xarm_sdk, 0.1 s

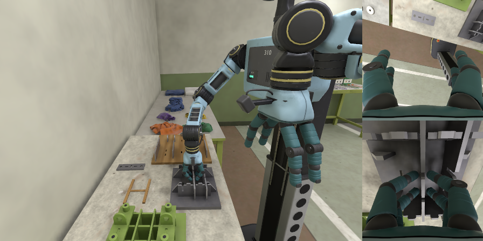R 389 -31 49, -3 0 -100, -97 24 3, 13, tips 19 -14 130, 19 15 131, -19 15 131, -19 -14 131. L 343 382 391, 0 0 -100, 0 -100 0, 112, tips 19 66 131, 19 -66 131, -19 -66 131, -19 66 131. Base. Camera 587 637 583, -20 -92 -35, -97 23 -3
right.set_servo_cartesian([389.0, -30.6, 49.1, 178.3, -0.3, -104.0])
right.set_gripper_position(98)
right.move_thumb(18.6, -14.4, 130.2)
right.move_index(18.6, 14.7, 130.6)
right.move_middle(-18.6, 15.0, 130.5)
right.move_ring(-18.6, -14.3, 130.6)
left.set_servo_cartesian([343.0, 381.9, 391.4, 180.0, 0.1, 0.0])
left.set_gripper_position(850)
left.move_thumb(18.6, 66.1, 131.0)
left.move_index(18.6, -66.1, 131.0)
left.move_middle(-18.6, -66.1, 131.0)
left.move_ring(-18.6, 66.1, 131.0)
base.move(0.0, 0.0, 0.0)

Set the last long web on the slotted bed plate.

right.set_servo_cartesian([389.2, -31.0, 50.5, 178.4, -0.3, -104.0])
right.set_gripper_position(140)
right.move_thumb(18.6, -16.8, 131.2)
right.move_index(18.6, 17.6, 130.7)
right.move_middle(-18.6, 18.0, 130.5)
right.move_ring(-18.6, -17.5, 130.6)
left.set_servo_cartesian([342.9, 381.8, 391.6, 180.0, 0.0, -0.1])
